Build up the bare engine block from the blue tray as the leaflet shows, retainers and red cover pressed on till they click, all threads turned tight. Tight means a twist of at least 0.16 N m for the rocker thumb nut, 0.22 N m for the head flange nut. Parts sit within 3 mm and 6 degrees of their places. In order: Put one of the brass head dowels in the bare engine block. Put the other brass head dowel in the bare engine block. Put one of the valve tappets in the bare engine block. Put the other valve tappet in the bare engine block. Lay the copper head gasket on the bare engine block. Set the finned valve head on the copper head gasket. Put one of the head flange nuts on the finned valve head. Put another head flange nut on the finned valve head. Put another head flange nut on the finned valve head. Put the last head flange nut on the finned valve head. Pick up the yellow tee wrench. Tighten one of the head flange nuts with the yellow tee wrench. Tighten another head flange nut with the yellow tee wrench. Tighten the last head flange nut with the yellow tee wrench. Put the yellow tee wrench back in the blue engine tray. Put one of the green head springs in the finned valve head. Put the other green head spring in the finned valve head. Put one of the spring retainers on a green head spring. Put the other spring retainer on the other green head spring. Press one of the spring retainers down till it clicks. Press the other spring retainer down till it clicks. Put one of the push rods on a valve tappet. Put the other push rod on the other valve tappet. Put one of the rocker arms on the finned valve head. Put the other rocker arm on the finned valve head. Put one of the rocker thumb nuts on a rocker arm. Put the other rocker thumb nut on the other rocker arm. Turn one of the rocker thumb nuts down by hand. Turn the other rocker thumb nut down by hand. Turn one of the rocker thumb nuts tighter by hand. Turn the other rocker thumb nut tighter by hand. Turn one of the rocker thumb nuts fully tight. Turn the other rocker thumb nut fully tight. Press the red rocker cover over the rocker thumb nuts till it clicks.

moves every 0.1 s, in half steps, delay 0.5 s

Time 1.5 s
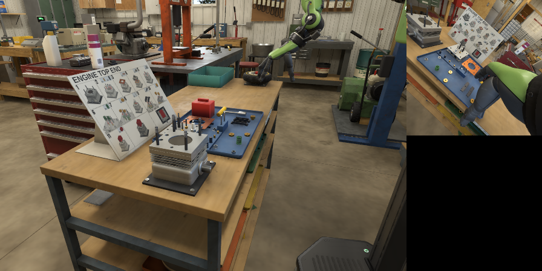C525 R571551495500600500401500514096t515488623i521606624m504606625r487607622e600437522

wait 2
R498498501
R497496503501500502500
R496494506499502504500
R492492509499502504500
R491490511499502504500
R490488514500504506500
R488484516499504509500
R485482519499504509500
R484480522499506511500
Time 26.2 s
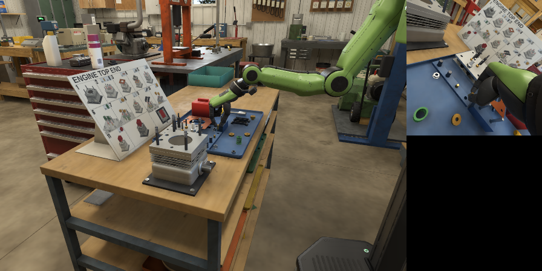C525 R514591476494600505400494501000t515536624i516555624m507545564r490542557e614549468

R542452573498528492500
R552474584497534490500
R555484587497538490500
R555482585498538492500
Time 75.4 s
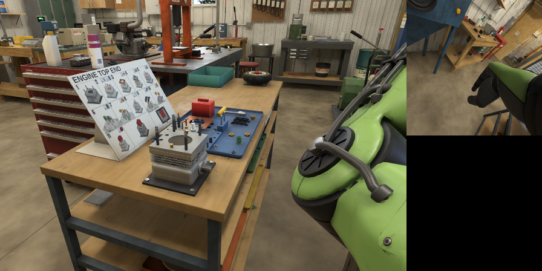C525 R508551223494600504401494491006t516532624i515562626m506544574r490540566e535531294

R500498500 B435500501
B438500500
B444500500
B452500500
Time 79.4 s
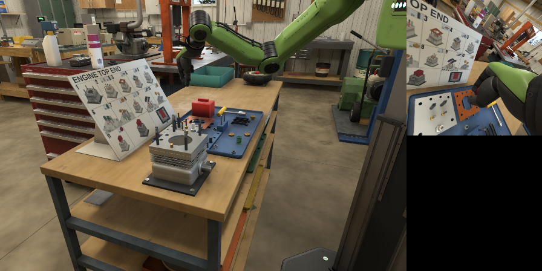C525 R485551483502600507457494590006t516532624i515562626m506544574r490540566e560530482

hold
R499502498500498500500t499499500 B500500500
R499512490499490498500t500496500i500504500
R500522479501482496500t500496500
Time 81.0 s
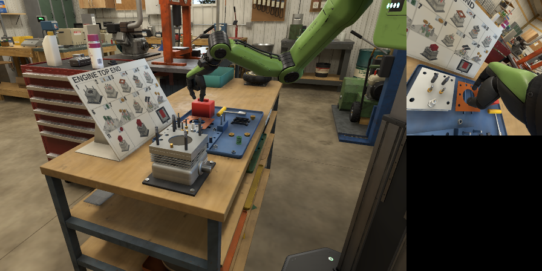C525 R495568481507599511423498564011t515528624i515565626m506544574r490540566e580541483

R525532446503462501500
R525530448503464503500
R522524457501470504500
R517518467501478504500
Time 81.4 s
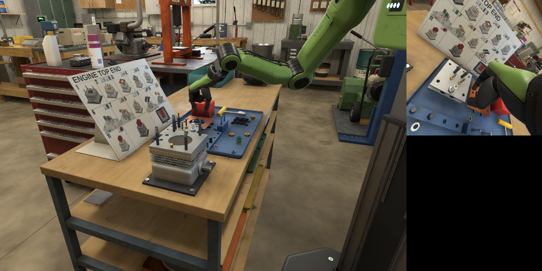C525 R499576470504599515408498539011t515528624i515565626m506544574r490540566e588546480

R508508481501488502500
hold
hold
hold
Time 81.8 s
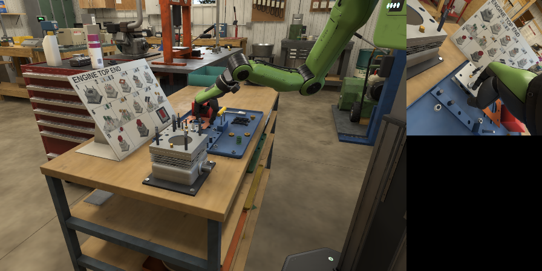C525 R504583460498598517401496513012t515528624i515565626m506544574r490540566e597550476

hold
R510514497500496500500
R515526495500494500500
R511536496500492500500
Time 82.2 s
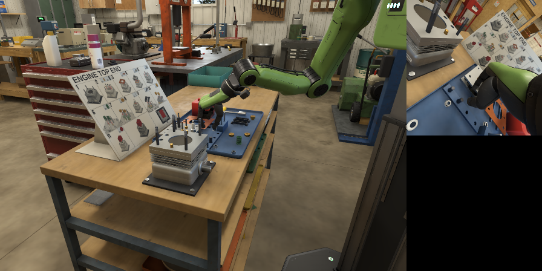C525 R505584457495598518400494506012t515528624i515565626m506544574r490540566e599551475

R504540499500494500500
R500540500500494500500
R499532498
R501518497500498500500
R502506499
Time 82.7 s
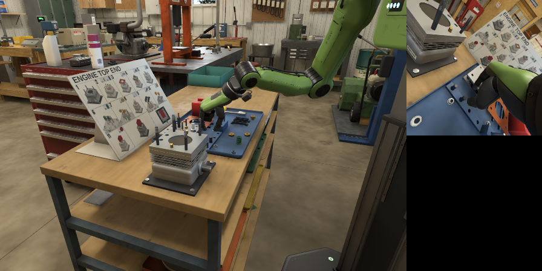C525 R507588456495598518400494503012t515528624i515565626m506544574r490540566e602551475

hold
hold
Rt500505500i500495500
Rt500506500i500494500
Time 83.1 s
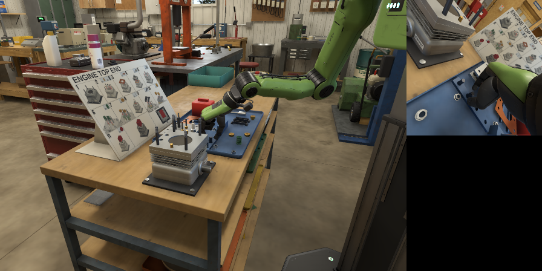C525 R507595456494598517400495499012t515528624i515565626m506544574r490540566e603552473

Rt500506500i500494500
Rt500505500i501493500
Rt500504500i501494500
Rt500501500i501497500
Rt500505498i501494497r500500499
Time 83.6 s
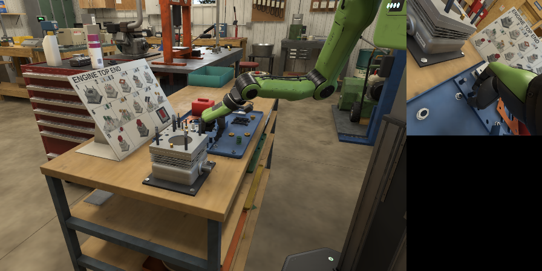C525 R507596456494598517400495499008t515530624i515563626m506543574r490540566e604552474

Rt501508497i501492496m500500497r500500497
hold
Rt501509498i501492498m500500497r500500497
Rt501508498m500500497r500500497
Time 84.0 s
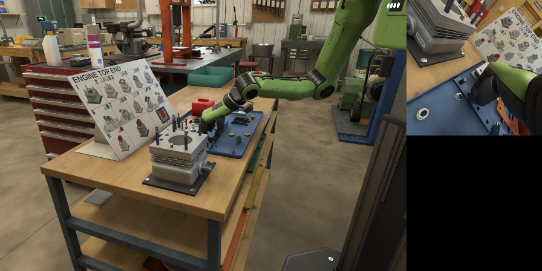C525 R507596456494598517400494499001t515535625i516558627m506543574r490540566e604552474

Rm500500497
Rm500500497r500500497
hold
Rm500500497r500501498
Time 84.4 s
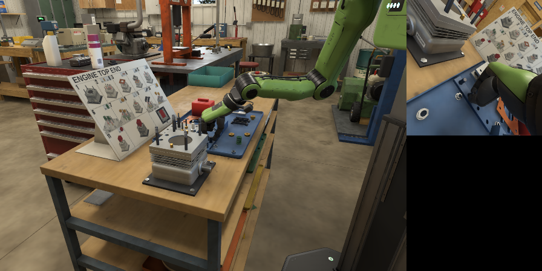C525 R507596456494598517400495499000t515535624i516557625m506544572r490540564e604552474

hold
R500492500
R500482500500502500500m500501499r500501499
R500470500500504500500
R500466500500506500500
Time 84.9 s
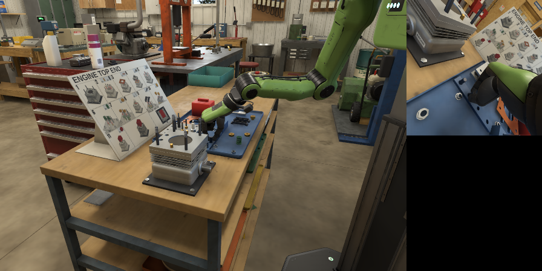C525 R507596456494598517400495499000t515535624i516557626m506544567r490540559e604552474

R499476498
hold
R500500500
hold
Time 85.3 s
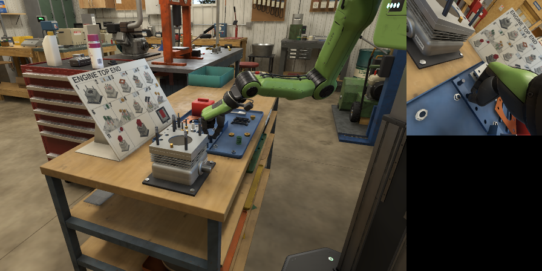C525 R507593456494598517400494500000t515535624i516557626m506545565r490542558e603552474

hold
hold
R495472497500504500500
R491442497500508500500
R483414493500512500500
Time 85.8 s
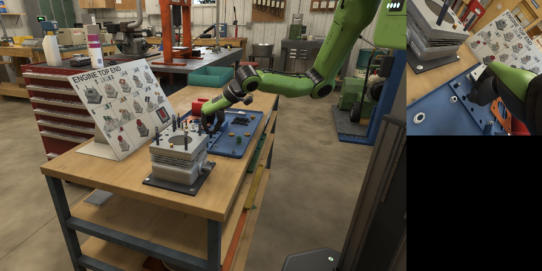C525 R507589456495598517400494502000t515535624i516557626m506545565r490542557e602551475

R479402488499514498500
R471398476
R461408464499502496500
R448430447498490494500
R434450433498480494500
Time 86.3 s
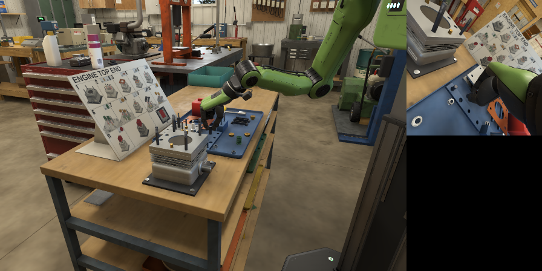C525 R506583456495598518400494505000t515535624i516557626m506545565r490542557e600551475

R432458425497476497500
R435458422497474499500
R440454418497470499500
R446450416500470500500
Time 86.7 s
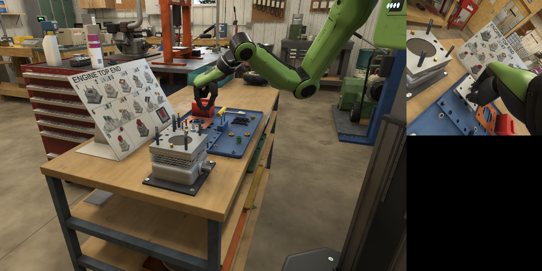C525 R500563451497599517401495511000t515535624i516557626m506545565r490542557e585550469

R450452417501470502500
R455458420501470504500
R463490430501474504500
R473530441501480502500
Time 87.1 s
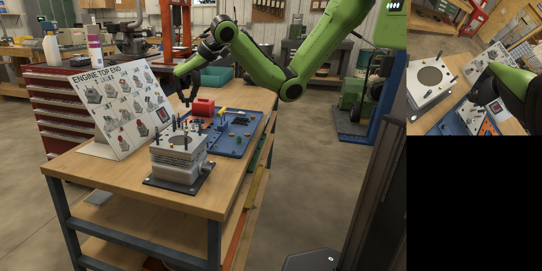C525 R486553436498599515400499494000t515535624i516557626m506545565r490542557e567547452

R483570461499486503500
R493592477499492503500
R501588491
R505564496
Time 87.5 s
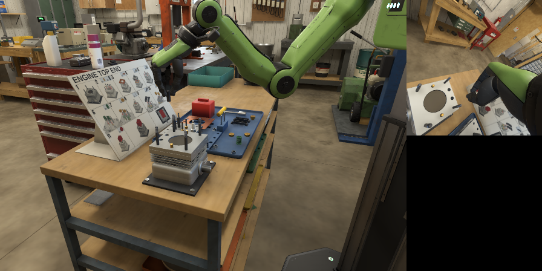C525 R474542416494599514405498469000t515535624i516557626m506545565r490542557e555538434

R504534499
R502512499
hold
hold
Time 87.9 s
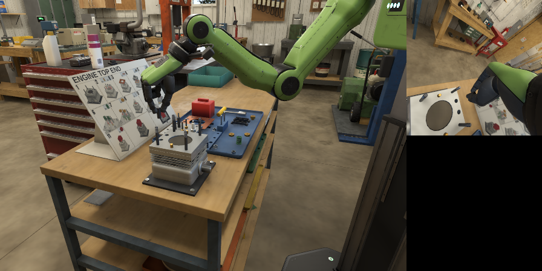C525 R471558409492599514408498461000t515535624i516557626m506545565r490542557e560542431

hold
R499508503
R497516505
R499518504
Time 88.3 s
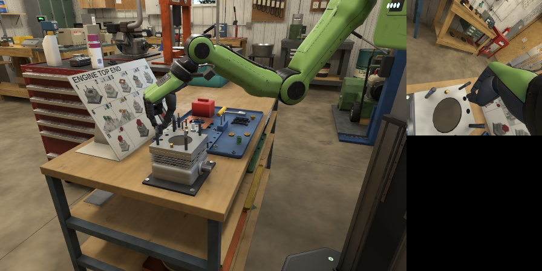C525 R471564409491599513408497461000t515535624i516557626m506545565r490542557e562544432

R501514502
R500508500
hold
hold
R500498500500500500500
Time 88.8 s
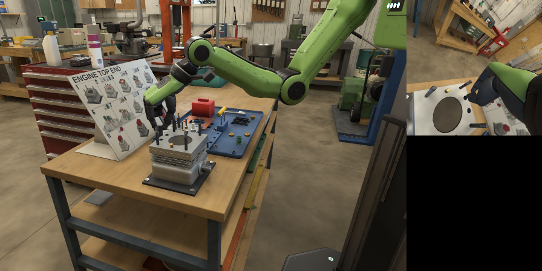C525 R471566410491599514408497461000t515535624i516557626m506545565r490542557e563544432

hold
hold
R500500500
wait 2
R500504500t502508498
R500508500
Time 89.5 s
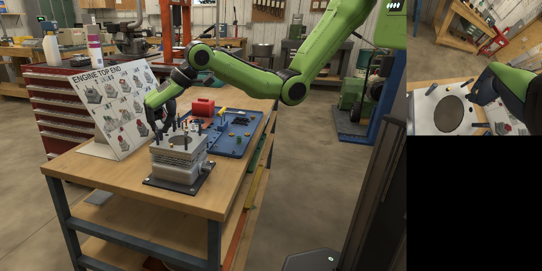C525 R471568410491599513408497461000t515535624i516557626m506545565r490542557e563544432

R500508500
R500508500
hold
hold
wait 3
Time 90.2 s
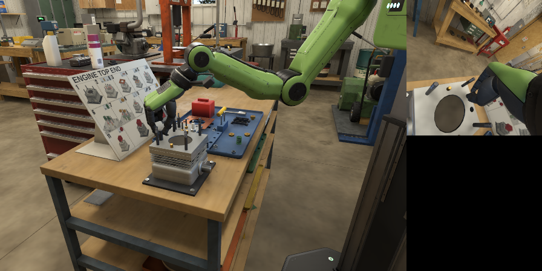C525 R471569410491599514408497461000t516535625i516557626m506545565r490542557e563545432

R502510499
R502518499
hold
R499504498
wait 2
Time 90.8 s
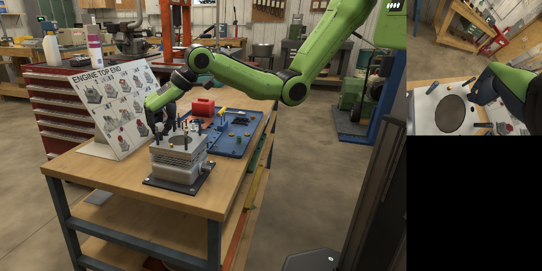C525 R471570410491599514408497461000t516535625i516557626m506545565r490542557e563545433

Rt501506498i501494498
Rt500502499i500498499
Rt500499500i500501500
Rt500498500i500502500
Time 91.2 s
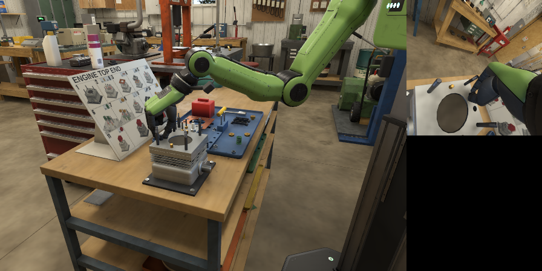C525 R471572410491599513408497461000t516535625i516557626m506545565r490542557e564545433

Rt500496500i500503500
Rt500495500i499504500
Rt500494500i499506500m500500502r500499504
Rt500495500m500499507r500499505
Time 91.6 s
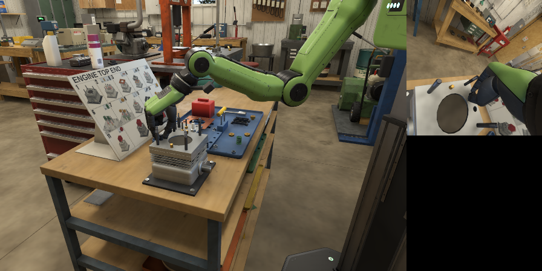C525 R471572410491599513408497461001t516535624i516557626m506545565r490542557e564545433

Rt500496500i500502499m500499506r500499506
Rt500499500m500501503r500499504
R500498500t500502500m500500502r500499503
R500486500m500499503
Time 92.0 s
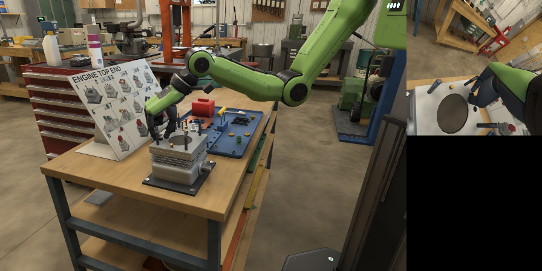C525 R471572410491599513408497461008t515530624i515562626m506545565r490542558e564545433

R500476500r500500501
R500480500
hold
hold
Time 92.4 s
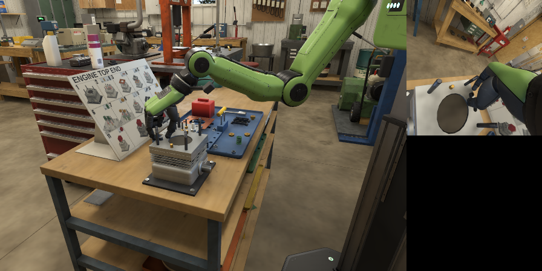C525 R471572410491599513408497461012t515527624i515564625m506545571r490540564e564545433

hold
hold
R498476501t500499500i500502500
R498450501
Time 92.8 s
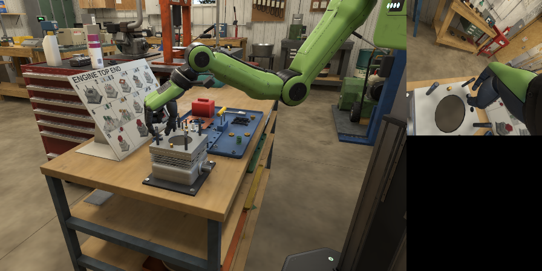C525 R471569410491599513408497461009t515529624i515564625m507543574r490540566e563545432

R497424503
R501412508502502499500
R509414520503502501500
R522434535505504503500
R533476550508506504500
R541512563510506505500
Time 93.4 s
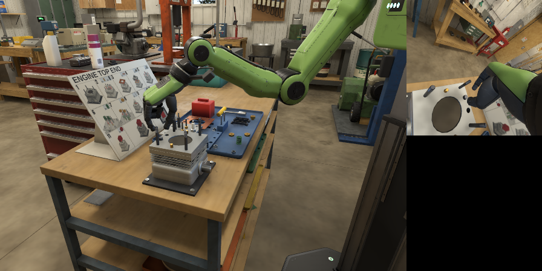C525 R471563410491599513408497461011t515529624i515566625m507543574r490540566e562543432

R547538569512506505500
R554546571513504506500
R560546571515502508500
R566544569517500507500
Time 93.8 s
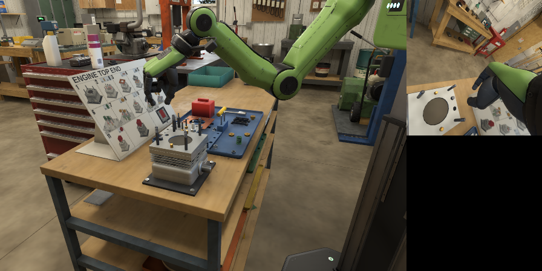C525 R473546415490598516407496463011t515528624i515566625m507543574r490540566e558541436

R568548562516496505500
R565556553514494506500
R552572538512490505500
R538588526509488503500
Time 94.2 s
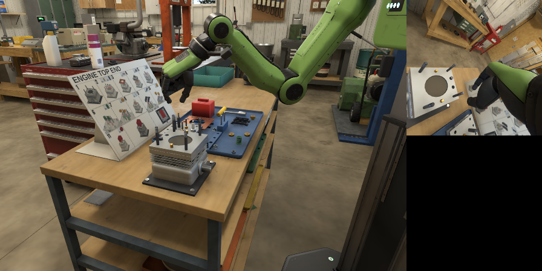C525 R484554430486596525406495466011t515528624i515566625m507543574r490540566e572550449

R526598517507488502500
R519598508503488501500
R514582504501492502500
R509558501500494500500
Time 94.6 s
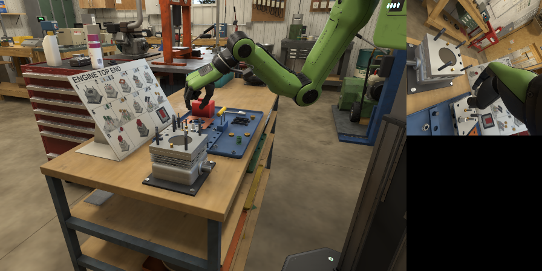C525 R496563442481592534407494464011t515528624i515566625m507543574r490540566e586553460

R504530499
R501510497
hold
hold
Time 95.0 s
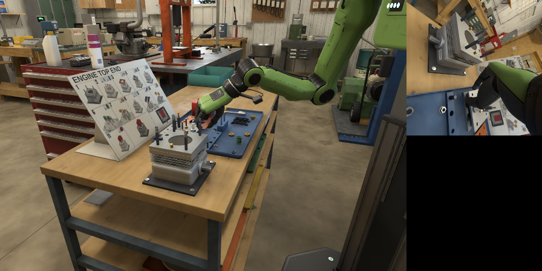C525 R503585446476590537411494455011t515528624i515566625m507543574r490540566e603555466

hold
R502510499500498500500
R501522497
R501526497500498500500
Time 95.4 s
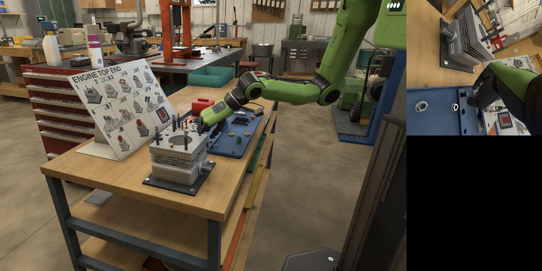C525 R504590446475590536412494453011t515528624i515566625m507543574r490540566e605555465

R501520497500498500500
R502512499
hold
hold
hold
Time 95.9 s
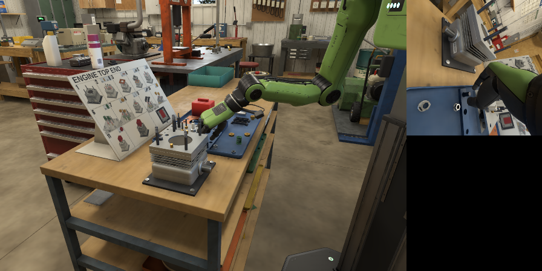C525 R504593446475590536412494452011t515528624i515566625m507543574r490540566e605555465

Rt500505500i500497500
hold
Rt500505500i500497500
Rt500504500i500497500
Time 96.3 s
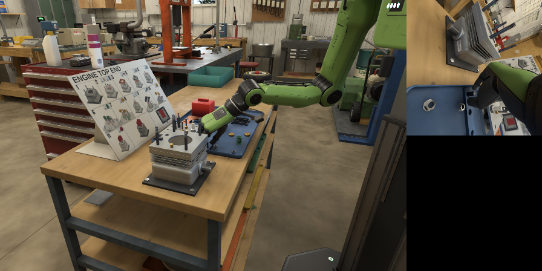C525 R504595446474590536413494451011t515528624i515566625m507543574r490540566e606555465

Rt500504500i500497500
Rt499504500i500496500
Rt499504500i500496500
Rt500501500i500498500
Rt501504499i501497499
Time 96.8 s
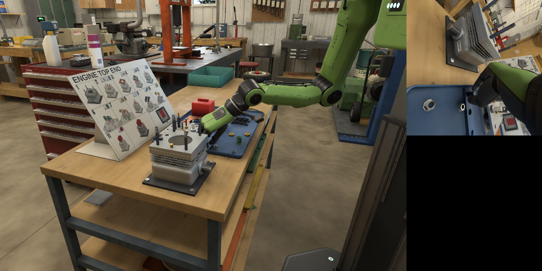C525 R504595446474590536413494451004t516534624i516563625m507543574r490540566e606555465

Rt501506498i501495498m500500497r500500497
Rt501508497i501494498
Rt501507498m500500497r500500497
Ri501494498m500500497r500500497
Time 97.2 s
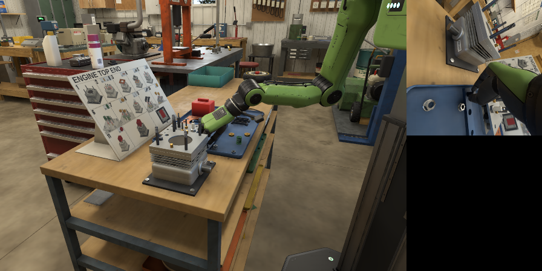C525 R504595446474590536413494451000t515537625i516560626m507543574r490540566e606555465

Rm500500497
Rm500500497r500500497
Rt501507498m500500497r500501498
Rm500500497r500501498
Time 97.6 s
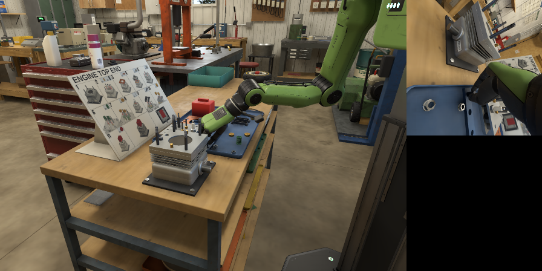C525 R504595446474590536413494451000t515538624i516559625m507543571r490540563e606555465

R500496500
R500488500m500501498r500501499
R499476498500502500500
R499466498
R500470500500502500500
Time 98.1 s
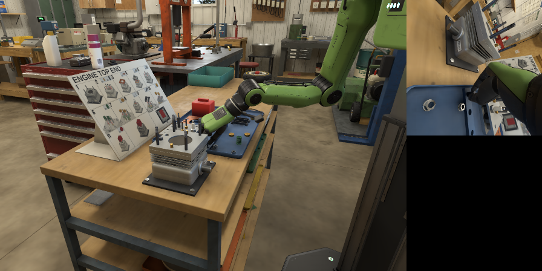C525 R504595446474590536413494451000t515538624i516559625m507544567r490540559e606555465

R500484500
hold
hold
hold
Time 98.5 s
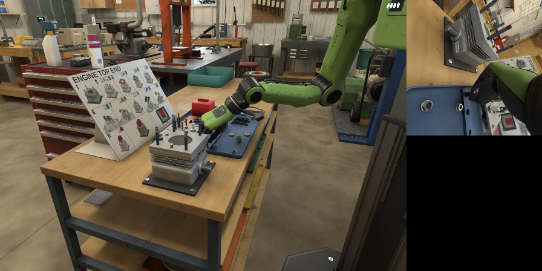C525 R504593446474590536413494452000t515538624i516559625m507544564r490542558e606555465

hold
R496474499500502500500
R491444497500506500500
R482418491500506500500
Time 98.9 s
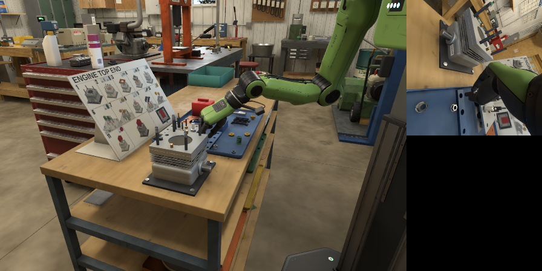C525 R504589446475590536412494453000t515538624i516559625m507545564r490542558e605555465

R476406485500506500500
R462406474
R450416463499498498500
R441428452499492498500
R436438443499488498500
